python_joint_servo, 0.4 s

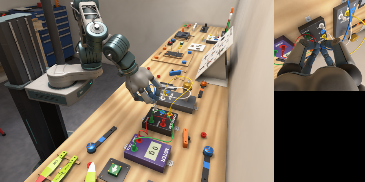R joints -27 81 18 103 -44 44 -35, 582 -127 139, 46 22 -86, 84 22 50, 9, tips 0 -11 155, 18 0 158, 0 17 157, -10 0 154. Torso joints 577. Base. Camera 677 -719 570, -22 81 -55, 96 26 1
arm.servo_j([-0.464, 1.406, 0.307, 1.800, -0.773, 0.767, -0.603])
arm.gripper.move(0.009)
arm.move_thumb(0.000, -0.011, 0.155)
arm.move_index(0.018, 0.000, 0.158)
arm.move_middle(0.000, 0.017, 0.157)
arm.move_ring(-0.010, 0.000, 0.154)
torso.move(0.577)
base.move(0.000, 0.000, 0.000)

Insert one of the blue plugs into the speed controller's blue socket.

arm.servo_j([-0.294, 1.225, 0.557, 1.657, -1.051, 0.807, -0.233])
arm.gripper.move(0.000)
arm.move_thumb(0.000, -0.013, 0.156)
arm.move_index(0.013, 0.000, 0.156)
arm.move_middle(0.000, 0.013, 0.155)
arm.move_ring(-0.012, 0.000, 0.155)
torso.move(0.576)
